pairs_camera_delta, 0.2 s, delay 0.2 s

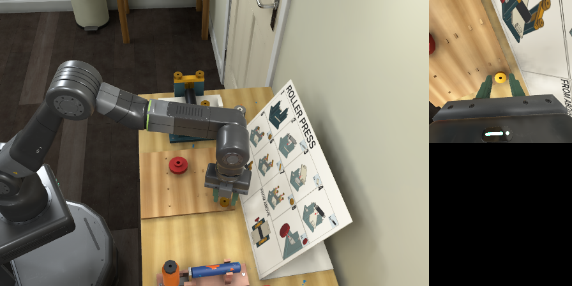R 29 151 1044, -6 63 77, 98 18 -8, 37. Base. Camera 937, 5 -63 -77

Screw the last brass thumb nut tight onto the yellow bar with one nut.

position x=-1 y=+7 z=+9 rotation rx=+0.0 ry=+0.1 rz=+0.0 grip=-37 | base forward=+0 left=+0 turn_left=+0.0
